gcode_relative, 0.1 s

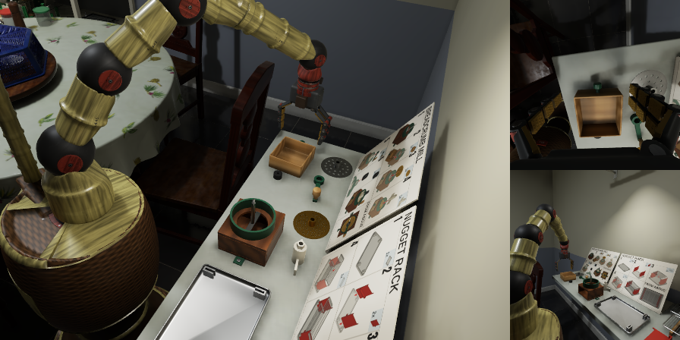R 685 -208 924, 0 0 -100, 28 -96 0, 132. Base. Camera -180 -825 1682, 55 51 -66, 71 -70 5

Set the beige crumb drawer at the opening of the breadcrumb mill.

G91 G1 X-5.1 Y-2.9 Z-1.0 A0.0 B0.0 C0.0 S132.0
